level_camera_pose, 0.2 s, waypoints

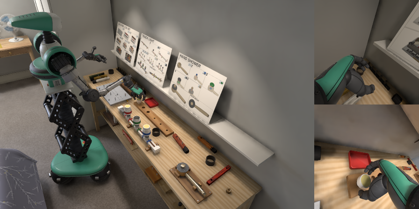R -150 1028 1539, 1 100 0, 99 -1 -13, 56, tips 14 11 124, 24 82 125, 7 82 125, -9 40 66, -22 39 60. L -518 882 2010, 75 64 17, 21 1 -98, 52, tips 15 -13 124, 24 -81 125, 6 -80 125, -10 -41 66, -21 -39 60. Base. Camera 1096, 0 58 82, 100 -1 0
R463757635501600500599499487056t500500500i500500500m500500500r500500500l500500500 L371721752575564517521501402052t500500500i500500500m500500500r500500500l500500500 B500500500

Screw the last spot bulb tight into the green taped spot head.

R463757635501600500599499487038t501511500i500489500m500489500l501500500 Li500499500m500499500
